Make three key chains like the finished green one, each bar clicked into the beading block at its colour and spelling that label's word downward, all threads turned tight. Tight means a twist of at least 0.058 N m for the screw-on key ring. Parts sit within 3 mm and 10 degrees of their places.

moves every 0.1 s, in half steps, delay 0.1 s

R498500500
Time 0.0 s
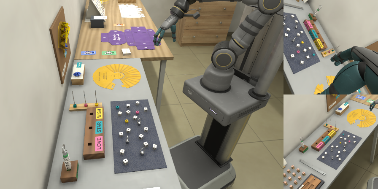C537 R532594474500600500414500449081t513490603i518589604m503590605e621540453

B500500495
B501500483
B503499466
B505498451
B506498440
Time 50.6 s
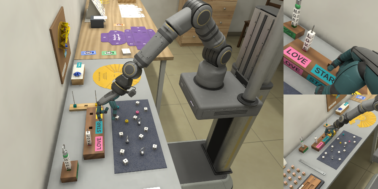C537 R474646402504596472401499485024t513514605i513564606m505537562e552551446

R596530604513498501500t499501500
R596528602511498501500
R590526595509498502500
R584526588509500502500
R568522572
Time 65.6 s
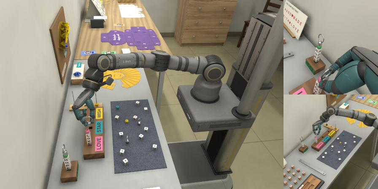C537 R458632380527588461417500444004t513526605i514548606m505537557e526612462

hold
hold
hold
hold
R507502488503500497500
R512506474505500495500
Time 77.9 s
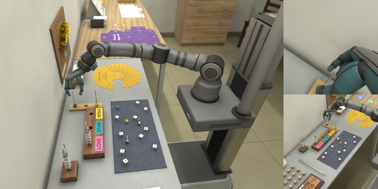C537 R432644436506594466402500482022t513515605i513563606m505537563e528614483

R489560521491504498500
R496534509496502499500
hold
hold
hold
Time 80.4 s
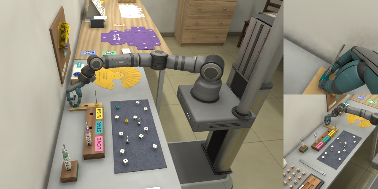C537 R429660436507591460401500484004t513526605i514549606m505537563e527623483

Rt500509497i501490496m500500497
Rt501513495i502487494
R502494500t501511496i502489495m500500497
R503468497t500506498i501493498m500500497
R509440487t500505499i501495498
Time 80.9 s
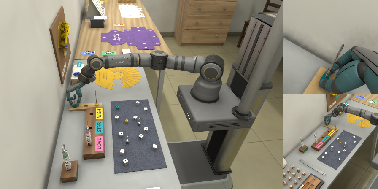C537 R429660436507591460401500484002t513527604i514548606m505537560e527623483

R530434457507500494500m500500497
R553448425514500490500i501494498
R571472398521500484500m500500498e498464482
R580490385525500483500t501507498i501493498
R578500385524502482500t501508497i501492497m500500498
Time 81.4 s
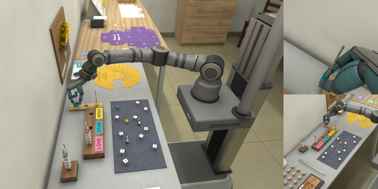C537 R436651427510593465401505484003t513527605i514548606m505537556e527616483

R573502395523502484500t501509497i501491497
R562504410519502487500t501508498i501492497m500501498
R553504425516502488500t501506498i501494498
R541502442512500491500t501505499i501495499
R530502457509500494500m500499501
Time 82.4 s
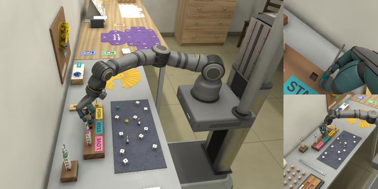C537 R454652402522596482403520487003t513527604i514548606m505537554e526610469

R504502483500502500500
R507506469500504500500
R509508469
R505506480500504502500
R502504493
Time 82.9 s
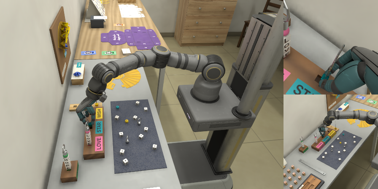C537 R454652399522596482403521489003t513527604i514548606m505537555e526610467

R499504496
R497504497500500500500
R497502495498500500500
R497502497493500504500
R498502500486500510500
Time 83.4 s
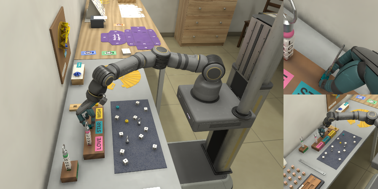C537 R454653397522596482403520490003t513527604i514548606m505537555e526610466

R501502504481500513500
R503502505479500516500t501507498m500500501
R504504507477500516500t501508498i500494498
R504504509477500516500t502510497i501492497m500501499e507518562
R504504509477500516500t501511497i501491497e509524560
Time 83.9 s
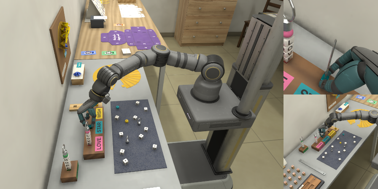C537 R454654397514595472401511488003t513526604i514548606m505537555e526612474

R506504509479500516500t502512496i502490496
R506502507484500510500t502513496i502489496m500500499
Rm500500499
Rt501508498i501492498
Rt500505499i500495499
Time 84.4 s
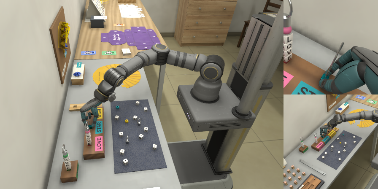C537 R455654398506592460401501487003t514527604i514548605m506538553e528615484

Rm500500501
Ri501494498
Rt501504499i501495498
Rt500501500i500498500
Rt500499500i500501500m500500499
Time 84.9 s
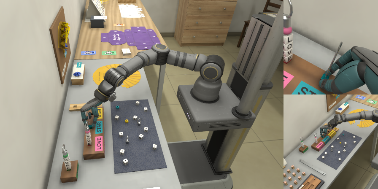C537 R455654398506591460401500487004t513527604i513549606m506538554e528615484

Ri500501500
Rt500498500i500502500
Rt500498500i499503500
Rt500495500i499506500m500500501
Rt500497500i500505499m500498503
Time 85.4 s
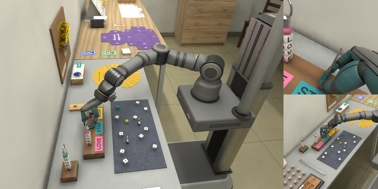C537 R455654398506591460401500487007t513525605i513551606m506538553e528615484

Rt500499500m500497505
Rm500500504
Rm500500503
Rm500500502
Ri500499500m500499503
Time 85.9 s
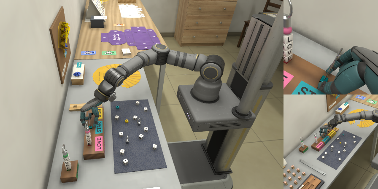C537 R455654398506591460401500487011t513523605i513556605m506536559e528615484

Rm500500502
Rm500500502
hold
Rm500501501
Rt500503500i500497500m500501501
R502494500t500506500i500495500
R502490500i500495500
Rt499505500i500495500
R502496500t500504499i501496499
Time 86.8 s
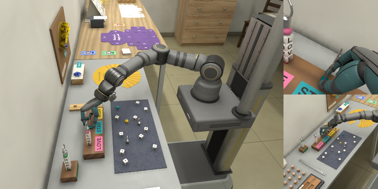C537 R455654398506591460401500487005t513527605i513552605m506536562e528615484

R502504500t500508498i501492498m500500499
R502510500t500502499i500498499m500500501
R500514502t500504499i500496499m500500499
R500516502t500507497i501493497m500500497
R500514502t501509497i502491497m500500497
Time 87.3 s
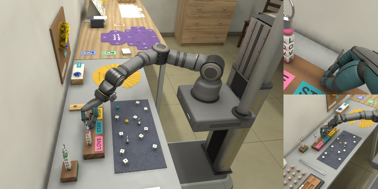C537 R455654398505591459401500487000t513532604i514546604m506536562e528615484

Rm500500497
Rm500500497
hold
Rt499508497m500500497
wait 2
R502496500t499504499i500496499
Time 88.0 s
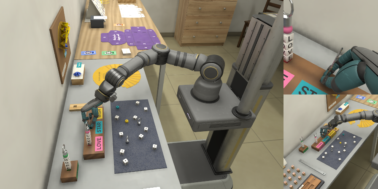C537 R455655398505591459401500487000t515533603i515545604m506537555e528615484

R501482504t500499500i500499500m500500501
R502472524i500501500
R509468551500504500500t500498500i500502500
R538480577502514501500t500498500i500502500
R569500592504526501500t500493500i500507500m500500502e544478592
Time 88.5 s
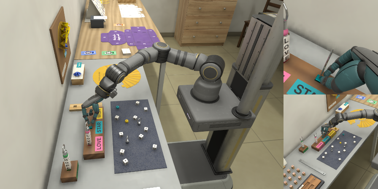C537 R456651402505591459401500488000t514532603i515547605m506537556e529613486

R595514598508534500500t499487501i499513500m500500504e556474599
R608520601508540498500t499486501i499514500m500500505e563474595
R611522598508540498500t499489501i498511501e568472588
R606522593508538498500e567476578
R589520577506532499500i499502500m499500501e556482558
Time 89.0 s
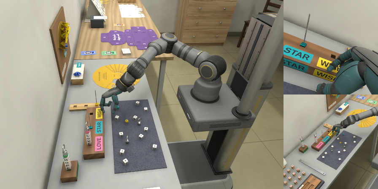C537 R474654421496593463401500511019t513517604i513562605m506537561e539609505

R567514560506524499500t500498500e544488543
R542510537m500500501
Rm500500501
hold
R502500501
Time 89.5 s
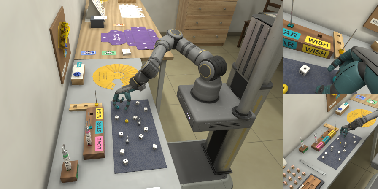C537 R484656430491594467403500524022t513515605i513563605m505536562e547606513

hold
hold
Re502476493
Re510434483
Re519396468
Re527376452
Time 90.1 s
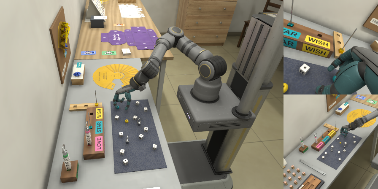C537 R484656430492594467403500524022t513515605i513563605m505536562e548603512

R500500500e532372438
Re537376425
Re538384414
Re540396405
Re541410401
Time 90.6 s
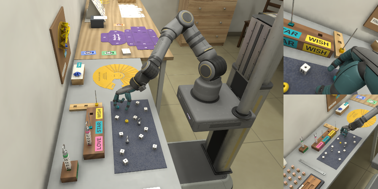C537 R484657430492594467403500524022t513515605i513563605m505536562e553579501

R499498502e541424399
R499498502500502500500e539436400
Re536450404
Re532462414
Re529472425
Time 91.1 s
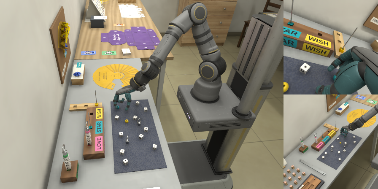C537 R484657430492594467403500524022t513515605i513563605m505536562e561565482

Re525478434
Re520484441
Re518488448
Re514492457
hold
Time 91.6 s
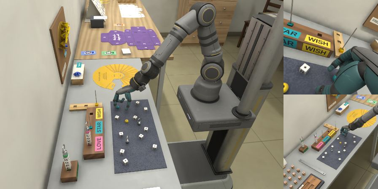C537 R484656430492594467403500524022t513515605i513563605m505536562e565560469

hold
hold
hold
hold
R498498499
R492498484500504500500
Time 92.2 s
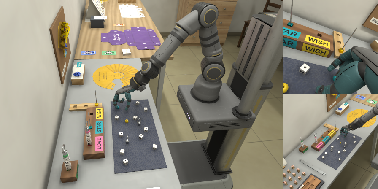C537 R484656430492594467403500525022t513515605i513563605m505536562e566560466

R488498468500508500500
R486500460500508500500
R486500462500508500500
hold
R494498485
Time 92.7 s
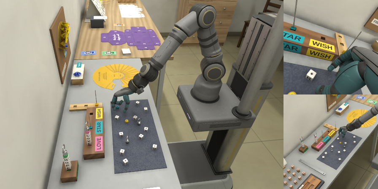C537 R482656425490594467404500528022t513515605i513563605m505536562e564561464

hold
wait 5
R499500502
hold
hold
hold
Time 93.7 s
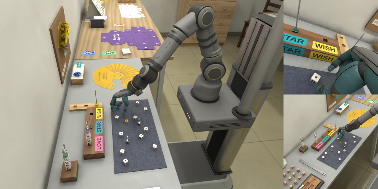C537 R482656423490594467404500529022t513515605i513563605m505536562e563561464

R496514493t500503500i500498500
R492526485t500505500i500495500
R491532480t500505500
R491530480t500505500i500496500
R494520485t500504500i500496500
